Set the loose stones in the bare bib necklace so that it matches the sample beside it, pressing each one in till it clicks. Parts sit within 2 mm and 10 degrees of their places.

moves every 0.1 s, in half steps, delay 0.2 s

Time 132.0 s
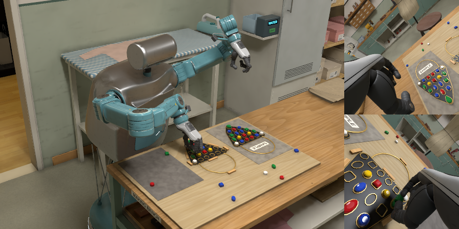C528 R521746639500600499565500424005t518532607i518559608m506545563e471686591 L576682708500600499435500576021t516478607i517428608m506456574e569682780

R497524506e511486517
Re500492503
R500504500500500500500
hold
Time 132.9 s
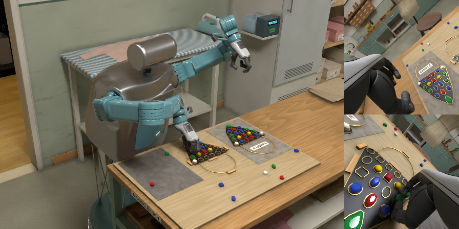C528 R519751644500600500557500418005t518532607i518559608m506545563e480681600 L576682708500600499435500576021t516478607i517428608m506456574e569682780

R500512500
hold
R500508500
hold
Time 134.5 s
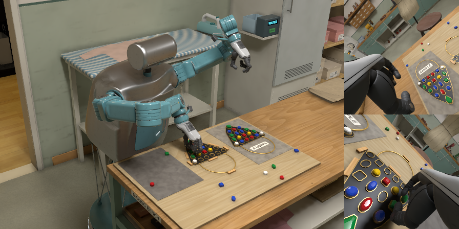C528 R522749641500600500562500421010t518529607i517564609m506544566e477681598 L576682708500600499435500576021t516478607i517428608m506456574e569682780

R500536500
hold
R501532499t503496507i500499501
Rt504495507
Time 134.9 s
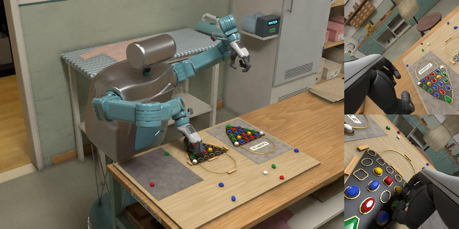C528 R522752642501600500562499421007t516532601i518565607m506543573e478682598 L575682708500600499435501576021t516478607i517428608m506456574e569682780

R502514496t503487509i498507501m500500501
R502484493t502482509i498512501
R505462485500502500500t502482508
R509454475499508499500t502483504i499505500
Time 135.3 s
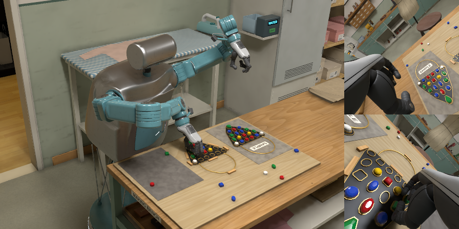C528 R522751641500600500562500421011t516529604i517568608m506543574e478682598 L576682708500600499435500576021t516478607i517428608m506456574e569682780

R520460451499514499500t499498498i500500499
R532474426500518500500t498504497e467490479
R541482406500520500500t498507497e464494476
R544488398500522500500
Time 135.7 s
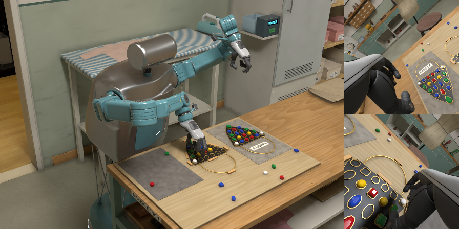C528 R525743633500600500556500417032t518513609i516576608m506543574e473678595 L576682708500600499435501576021t516478607i517428608m506456574e569682780

R547492392499522499500t500502499
R547498389499522499500
R547500389500522500500e497512494
R547500389500522500500e506510500
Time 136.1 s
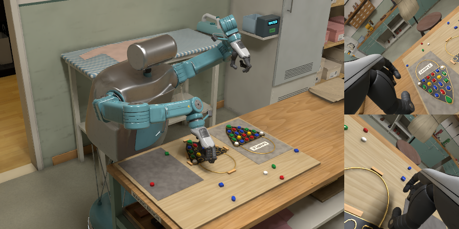C528 R535741611500600500542500409026t516519607i516575607m506543574e467679591 L576682708500600499435501576021t516478607i517428608m506456574e569682780

R548502391499522499500e514516503
R547510389499522499500e522524506
R547514395499520499500e531526512
R542518405499520499500e539528518
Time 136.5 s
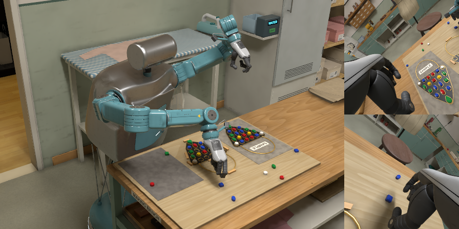C528 R545741588499600501527501404026t516519607i516575607m506543574e468682590 L576682708500600499435500576021t516478607i517428608m506456574e569682780

R534526426497518500500e540530522
R525536448497516500500
R515530469499512499500
R507516487
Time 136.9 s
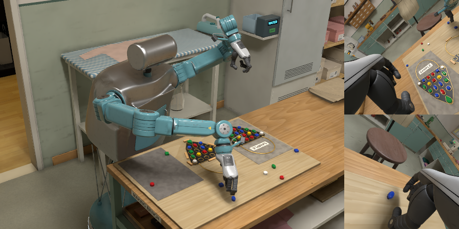C528 R552745569499600501513501401026t516519607i516575607m506543574e475688594 L576682707500600499435500576021t516478607i517428608m506456574e569682780

hold
hold
hold
R504514502500502500500t500502500i500498500
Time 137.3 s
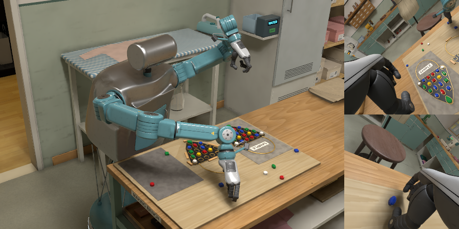C528 R554748567500600500509500400026t516519607i516575607m506543574e478691596 L576682708500600499435500576021t516478607i517428608m506456574e569682780

R510528502500504500500t500504500i500495500
R510528502500506500500
R504518502t501503500i501495500
Ri501495500
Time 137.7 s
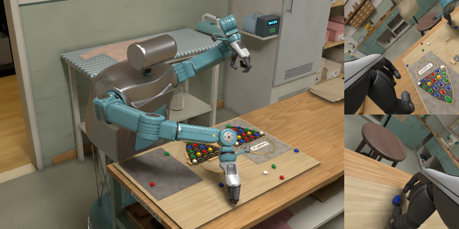C528 R555752567500600500507500400022t516521607i517572607m506543574e480693597 L576682708500600499435500576021t516478607i517428608m506456574e569682780

R501504501
R500502500500502500500t500503500i500496501
R500500500t500503500i500496501
Rt500504500i500495500
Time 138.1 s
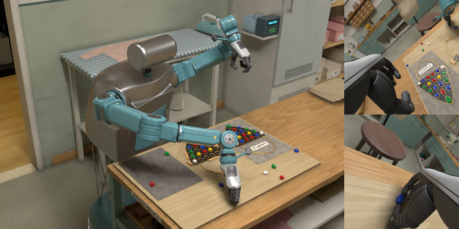C528 R555754567500600500506500400017t517523607i518567607m506543574e481694597 L576682708500600499435500576021t516478607i517428608m506456574e569682780

Rt501504500i501495500
Rt501504500i501495500
Rt500499499i500499499
Rt500501499i500497498m500500499
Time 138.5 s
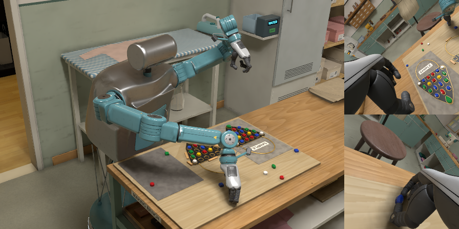C528 R555753567500600500505500400011t517527607i518562608m506543574e481695598 L576682708500600499435500576021t516478607i517428608m506456574e569682780

R500492500t500504498i501496497m500500497
R500474500i501495498
R494464517500496500500t500506498i501494498m500500497
R483468546500490500500m500500497
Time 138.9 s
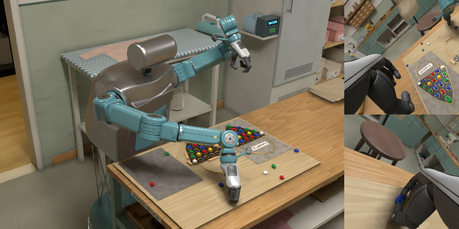C528 R555752567500600500505500400010t518528607i518562608m506543572e481694598 L576682708500600499435500576021t516478607i517428608m506456574e569682780

R473476579500484500500m500500497e465464478
R463484604500480500500m500500497e465462481
R456492619500478500500e469468485
R454496623501476501500m500500497e478476491
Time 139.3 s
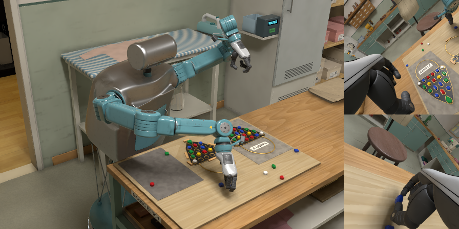C528 R551746579500600500514500401009t518529607i518562608m507544569e476688595 L576682707500600499435500576021t516478607i517428608m506456574e569682780

R453498625501474501500e490482498
R454500626501474501500e500482506
R454502626501474501500m500501497
R456500625501474501500
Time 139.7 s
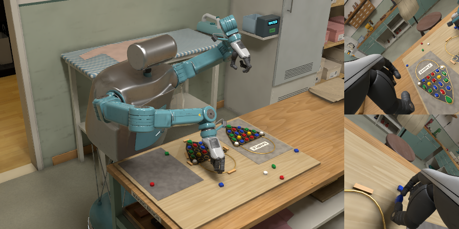C528 R542745605501600499531499405009t518529607i518562609m507544566e471683592 L576682708500600499435500576021t516478607i517428608m506456574e569682780

R456504625501476501500
R457506626501476501500e540490536
R459508616501478501500e544492544
R465512597501482501500e541494543
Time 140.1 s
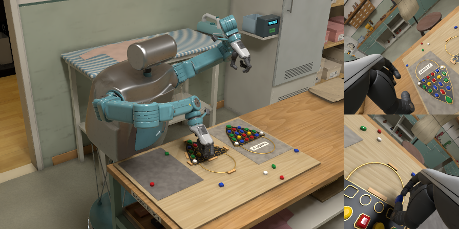C528 R532745631501600500548499412009t518529607i518562609m507545563e475680596 L576682707500600499435500576021t516478607i517428608m506456574e569682780

R476520564501488501500e532506531
R491528531501494501500e521514516
R498524507
R500512500
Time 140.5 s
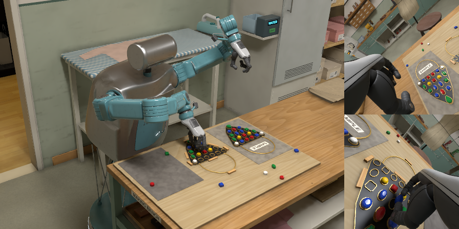C528 R526748648500600500558500418009t518529607i518562609m507545563e484680604 L576682708500600499435500576021t516478607i517428608m506456574e569682780

hold
hold
hold
R501502499500494500500
R501504499500490500500
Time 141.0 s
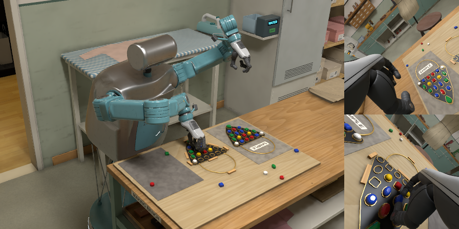C528 R526751649500600500558500418009t518529607i518562609m507545563e485681605 L576682708500600499435500576021t516478607i517428608m506456574e569682780

R500508500
R500512500
R500510500
hold
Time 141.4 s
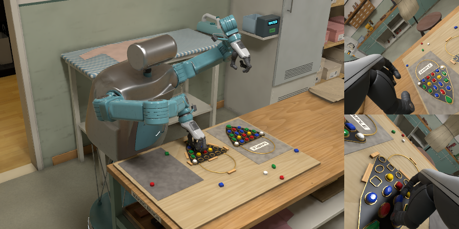C528 R526752649500600500561500421009t517529607i518562609m507545563e484682604 L576682708500600499435500576021t516478607i517428608m506456574e569682780

hold
R500502500t500502499i501496498
R500500500t500500501i500499500
R501498499t500499500i500501500
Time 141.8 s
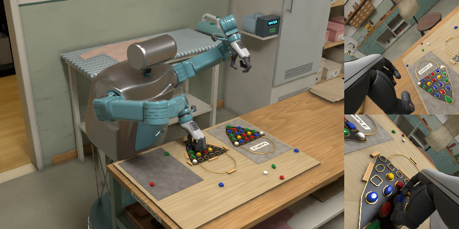C528 R526752649500600500561500421009t517529607i518563608m507545563e484682604 L576682708500600499435500576021t516478607i517428608m506456574e569682780

R501498499t500498500i500502500
R500490500t500497500i500503500
R501480499t499496500i499503500
R513484485t499498500i499504500m500499504
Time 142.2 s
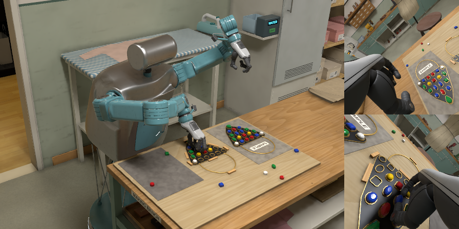C528 R526752648500600500561500421011t517528607i518563608m507545563e484682604 L576682708500600499435500576021t516478607i517428608m506456574e569682780

R525500471t500500499m500499507
R517528481i500501499m500499508
R506548500m500500506
R498542507t501500501m500500504
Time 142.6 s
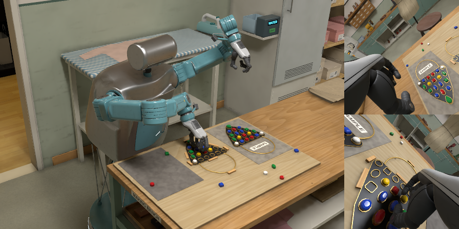C528 R529749645500600500561500421015t517525607i517568609m507544566e482681602 L576682708500600499435500576021t516478607i517428608m506456574e569682780

hold
Rt503497506
Rt504496508
Rt504495508i500499501
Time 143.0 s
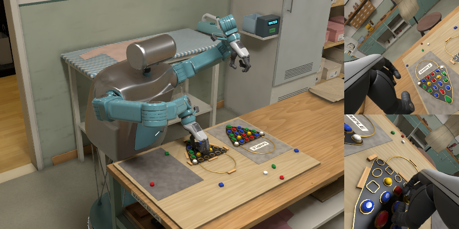C528 R529752646501600501561500421012t515529601i517568607m507543573e483683602 L575682708500600499435501576021t516478607i517428608m506456574e569682780

R503514494t504490508i499504501m500500501e503500503
R503484492t505489509i499505501e493478501
R495464486497494500500t505487508
R482454478497480497500i500501500
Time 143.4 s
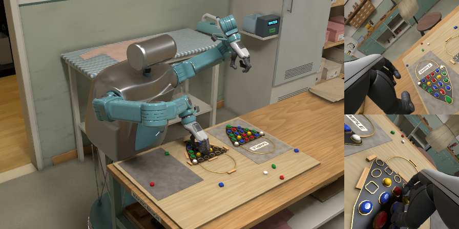C528 R529751645500600501561501421015t516526604i517570608m507543573e483683602 L576682708500600499435500576021t516478607i517428608m506456574e569682780

R467460460499470499500t498501498i500500499
R453472439500464500500t497505496
R442482425500460500500
R434488416500456500500e339516427
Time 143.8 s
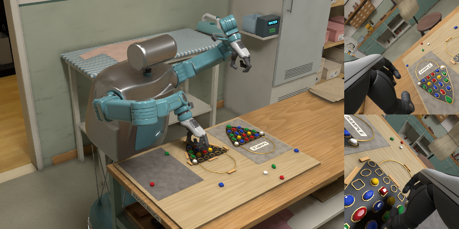C528 R525743639500600500573500432025t519518609i517572608m507543574e474678596 L576682708500600499435501576021t516478607i517428608m506456574e569682780

R433494409500454500500e320532442
R436496404500454500500e313544463
R432500405499454501500
R423500410499452501500
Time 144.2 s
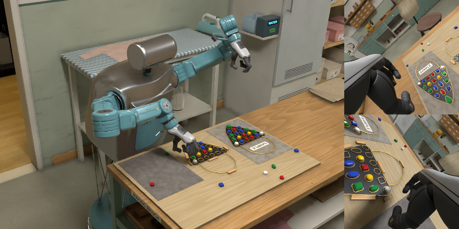C528 R511741621500600500591500458021t517521607i517572607m507543574e441681581 L576682708500600499435501576021t516478607i517428608m506456574e569682780

R419502414499452501500
R420506413499454501500
R430512415500454500500
R438518421500456500500
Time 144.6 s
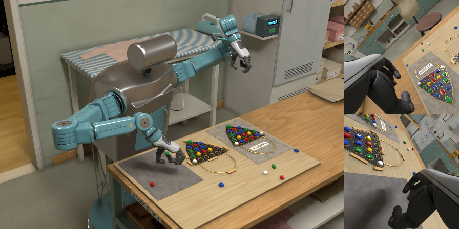C528 R495741602500600500600500491021t517521607i517572607m507543574e405694582 L576682708500600499435501576021t516478607i517428608m506456574e569682780

R449524435499460501500
R463532455499464501500
R478528474497474500500
R492514488
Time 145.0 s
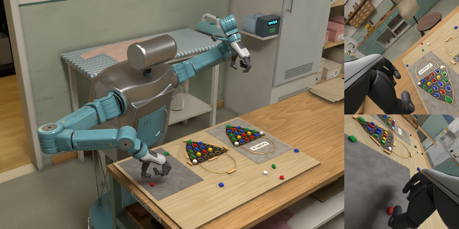C528 R483745587500600501598500521021t517521607i517572607m507543574e390701588 L576682708500600499435500576021t516478607i517428608m506456574e569682780

R499504499499496501500
hold
hold
R498514504i500497500
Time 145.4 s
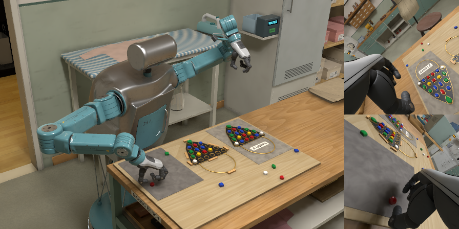C528 R481748585500600500596500529021t517521607i517572607m507543574e389702589 L576682708500600499435500576021t516478607i517428608m506456574e569682780

R497526508500498500500t500502500i501495500
R497526508t500502500
R498518504500498500500t500504500i500495500
R499510501t500504500i500495500
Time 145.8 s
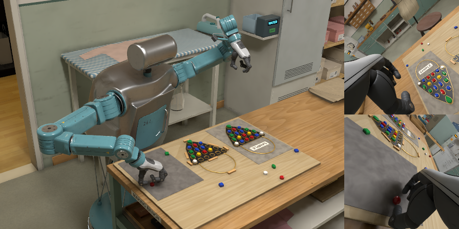C528 R481751586500600500595500530019t517522607i517569607m507543574e389702589 L576682708500600499435500576021t516478607i517428608m506456574e569682780

hold
Rt501503500i501495500
Rt501503500i501495500
Rt501503500
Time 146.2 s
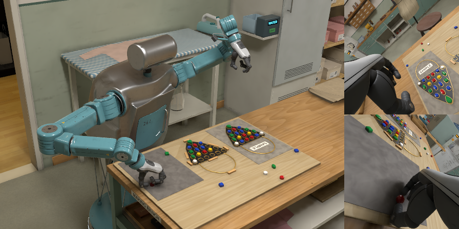C528 R480753586500600500595500531012t517526607i518564607m507543574e388703589 L576682708500600499435500576021t516478607i517428608m506456574e569682780

Rt500503500i500495500
Rt500504500i500495501
Rt500500499i500500499
Rt500502498i500498498m500500499
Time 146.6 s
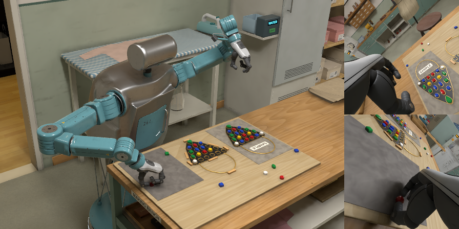C528 R480753586500600500595500531006t518530607i518559608m507543574e388703589 L576682708500600499435500576021t516478607i517428608m506456574e569682780

R500492500t500504497i501496496m500500497
R500472500t500505498
R512464510500508500500t500505498i501494497m500500497
R530470526500522500500m500500497
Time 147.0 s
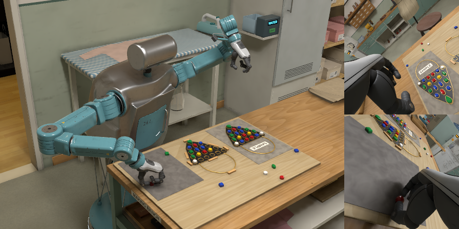C528 R480752586500600500595500531005t518531606i518559607m507543572e388703589 L576682707500600499435500576021t516478607i517428608m506456574e569682780

R554480545500536500500m500500497
R571488563500546500500i501493497m500500497e557470467
R580492573500550500500e586458463
R580494573500554500500m500500497e610452462
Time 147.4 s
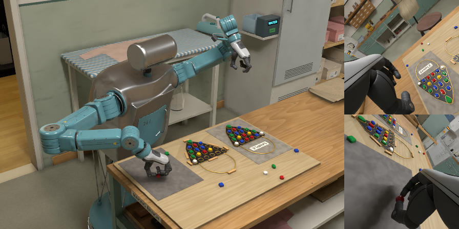C528 R488746593499600500599501513005t518532606i518560608m507543569e392701587 L576682708500600499435500576021t516478607i517428608m506456574e569682780

R580500573501556499500e635452468
R583500573500558497500e659452479
R586498576502558496500m500501498e678452499
R586500576503560497500e688458523
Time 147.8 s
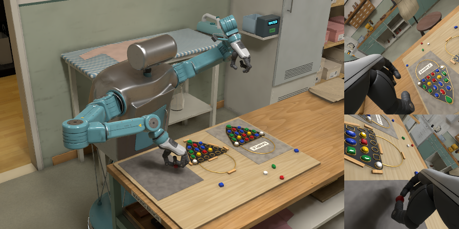C528 R505745608499600499597501474005t518532606i518560608m507543565e414691579 L576682707500600500435500576021t516478607i517428608m506456574e569682780

R587500574501558499500e686466547
R586504576500554500500m500501498e672478565
R577508573499548499500
R564512561500544497500
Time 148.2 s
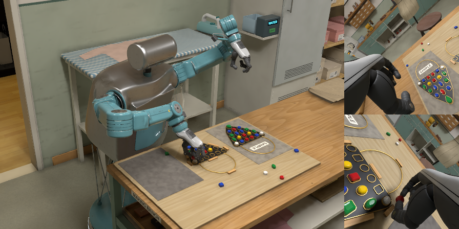C528 R524745624499600500578501437005t518532606i518560608m507544564e453682583 L576682708500600499435500576021t516478607i517428608m506456574e569682780

R544518544501532499500
R522526520500516500500
R507526504
R500514500
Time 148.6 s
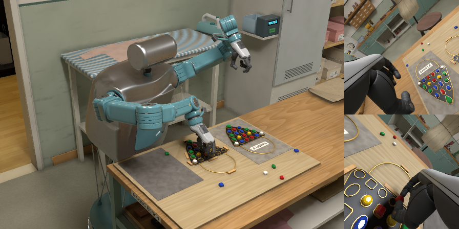C528 R535748635500600500557500418005t518532606i518560608m507545562e478683598 L576682708500600499435500576021t516478607i517428608m506456574e569682780

hold
hold
hold
R500502500500498500500
R500504500500496500500
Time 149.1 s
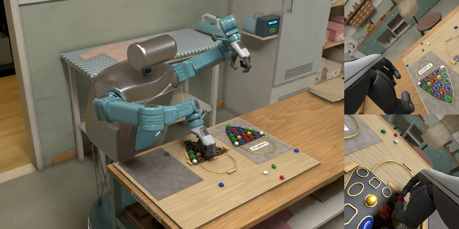C528 R536751635500600500557500418005t518532606i518560608m507545562e480685599 L576682708500600499435500576021t516478607i517428608m506456574e569682780

R499510501
R499514501
hold
R500506500
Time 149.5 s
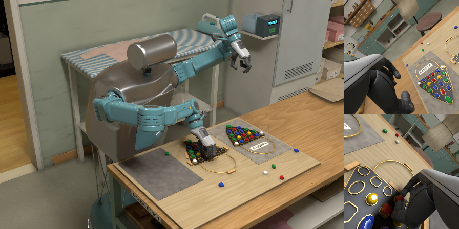C528 R536752635500600500558500419005t518532606i518560608m507545562e480685598 L576682708500600499435500576021t516478607i517428608m506456574e569682780

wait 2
R500502500t500501499i501496498
R500500500t500500501i500499500
R500498500t500499500i500501500
R500496500t500498500i500502500
R500486500t500497501i500503500e498484504
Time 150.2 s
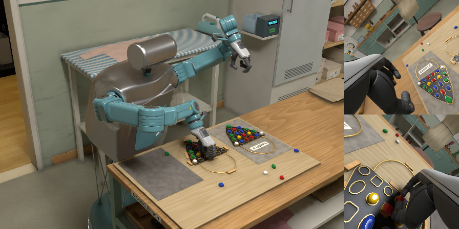C528 R536752635500600500558500419006t518532607i518560608m507545562e480686598 L576682708500600499435500576021t516478607i517428608m506456574e569682780

R503478497t500497500
R512484483t500499500i500503500m500499503
R519500471t500500499m500498507
R513526482m500499508
